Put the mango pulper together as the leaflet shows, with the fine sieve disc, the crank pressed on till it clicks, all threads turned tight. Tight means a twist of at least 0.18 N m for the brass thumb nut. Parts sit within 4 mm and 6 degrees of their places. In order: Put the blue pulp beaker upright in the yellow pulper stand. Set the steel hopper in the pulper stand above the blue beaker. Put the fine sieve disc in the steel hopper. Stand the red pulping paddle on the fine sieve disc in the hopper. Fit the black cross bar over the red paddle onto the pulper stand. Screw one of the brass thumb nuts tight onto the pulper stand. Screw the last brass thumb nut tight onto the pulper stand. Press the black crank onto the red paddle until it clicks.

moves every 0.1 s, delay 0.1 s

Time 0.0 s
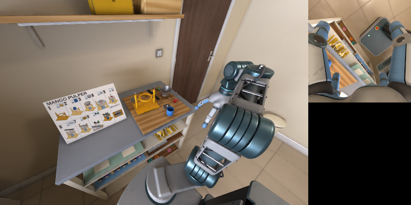C542 R581608346500600500428500430160t500407658i593500658m500593658r407500658e548552286

hold
R500497500
R500490500e500491500
R500483500e500482501
R500480500e500479500
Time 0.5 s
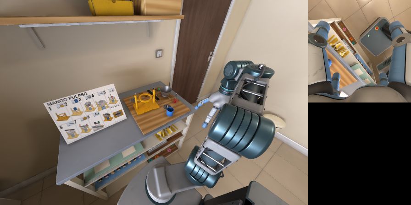C542 R581608346500600500428500430160t500407658i593500658m500593658r407500658e548553286

R499485500e500484500
R499492500e500492500
R500498500
hold
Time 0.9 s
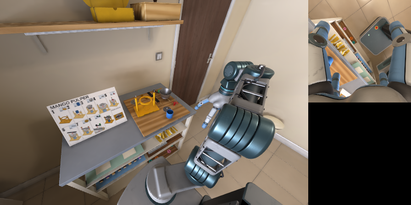C542 R581608346500600500428500430160t500407658i593500658m500593658r407500658e548552286

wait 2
B498500498
B491500489
B480500475
R502500498 B468501461
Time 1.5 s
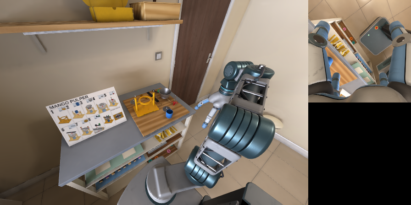C542 R581608346500600500428500430160t500407658i593500658m500593658r407500658e550552284

B459502450
B451503442
R501500499 B445503436
B441504431
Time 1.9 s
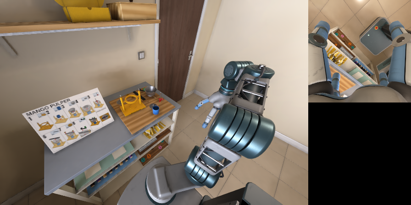C542 R581608346500600500428500430160t500407658i593500658m500593658r407500658e548552286

B439504427
B438504428
B440504431
B444504434
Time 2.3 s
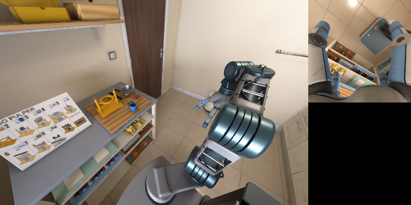C542 R581608346500600500428500430160t500407658i593500658m500593658r407500658e548552286

B451503442
B458502453
R498500501 B467502463
B478501474
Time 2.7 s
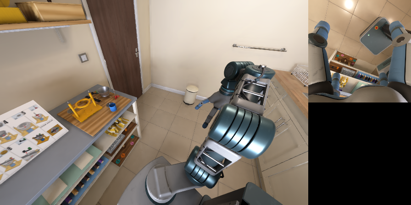C542 R581608346500600500428500430160t500407658i593500658m500593658r407500658e548552286

R498499501 B489501488
R497499503 B501501494
B515501484
B528500465
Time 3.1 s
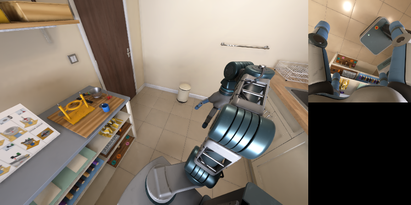C542 R581608346500600500428500430160t500407658i593500658m500593658r407500658e548552286

R499500501 B539499446
B548497435
R500500500 B555497430
B558496428
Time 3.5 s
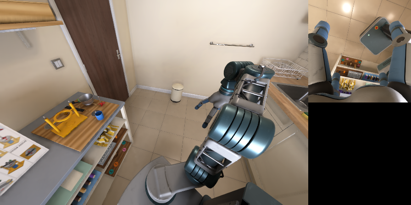C542 R581608346500600500428500430160t500407658i593500658m500593658r407500658e548552287

B557496430
B552496435
B545497446
B535498459
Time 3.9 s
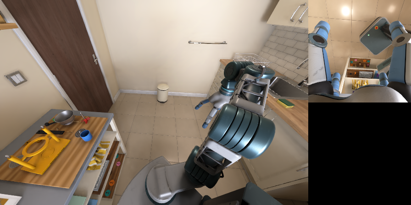C542 R581608346500600500428500430160t500407658i593500658m500593658r407500658e548552286

B522499474
B509499490
R501500499 B504499505
R500500500 B506499518
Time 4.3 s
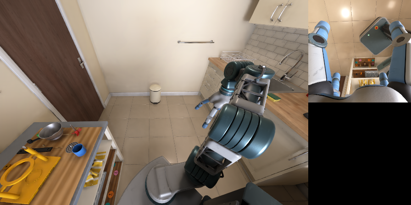C542 R581608346500600500428500430160t500407658i593500658m500593658r407500658e548552286

B511499529
B516500539
R499499501 B521500548
B524500556
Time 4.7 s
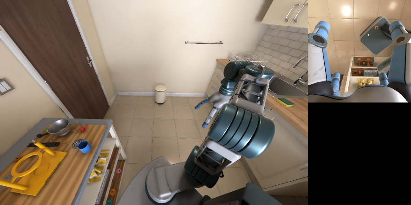C542 R581608346500600500428500430160t500407658i593500658m500593658r407500658e548552286

B527501564
B530501572
R499500500 B532502576
B534502579
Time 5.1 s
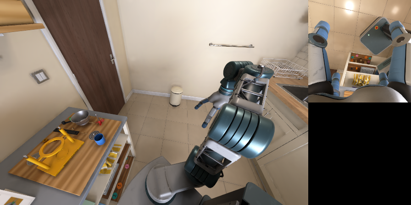C542 R581608346500600500428500430160t500407658i593500658m500593658r407500658e546552288

B535502580
B535502580
B534503580
B532503577
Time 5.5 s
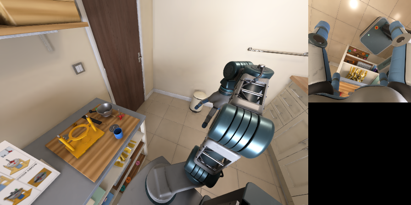C542 R581608346500600500428500430160t500407658i593500658m500593658r407500658e546552288

B530502570
B528502562
B525502556
B521502547
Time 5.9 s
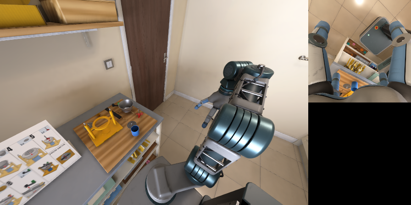C542 R581608346500600500428500430160t500407658i593500658m500593658r407500658e548552286

B516501536
R501500499 B512501525
B507501515
R501500499
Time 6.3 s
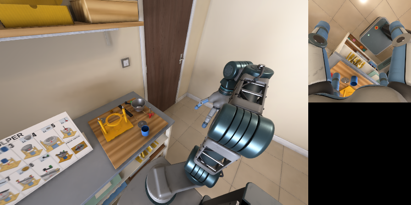C542 R581608346500600500428500430160t500407658i593500658m500593658r407500658e548552286

hold
hold
hold
hold
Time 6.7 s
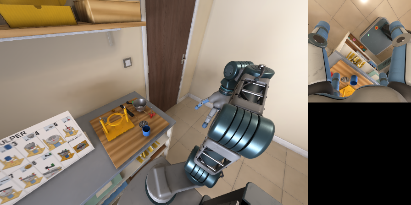C542 R581608346500600500428500430160t500407658i593500658m500593658r407500658e548552286

hold
B500500500
Ri506500497r494500497
Ri517500491r483500491
Ri519500490r481500490
